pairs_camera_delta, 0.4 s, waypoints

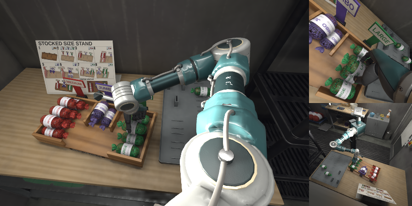R -94 93 651, -7 86 51, 22 -49 84, 34, tips 14 13 124, 14 78 125, 6 45 62, -10 43 56, -22 42 51. Base. Head -55 48. Camera 1476, 0 -67 -75

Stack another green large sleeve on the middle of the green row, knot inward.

position x=+0 y=+1 z=+2 rotation rx=+0.0 ry=+0.1 rz=+0.0 grip=+4 thumb thumb_x=+0 thumb_y=-2 thumb_z=+0 index index_x=+0 index_y=+4 index_z=+0 middle middle_x=+0 middle_y=+0 middle_z=+0 ring ring_x=+0 ring_y=+0 ring_z=+0 little little_x=+0 little_y=-1 little_z=+0 | base forward=+0 left=+0 turn_left=+0.0 | head pan=+0.1 tilt=+0.0
